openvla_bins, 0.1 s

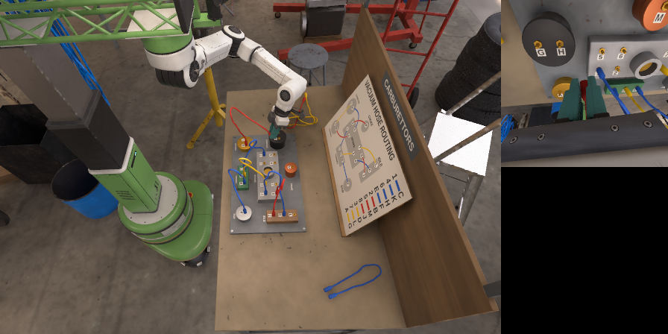R 97 -145 1263, -24 63 74, 21 78 -59, 12. Base. Camera 1125, -7 -55 -84

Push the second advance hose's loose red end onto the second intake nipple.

128 138 122 127 115 134 0 128 128 128
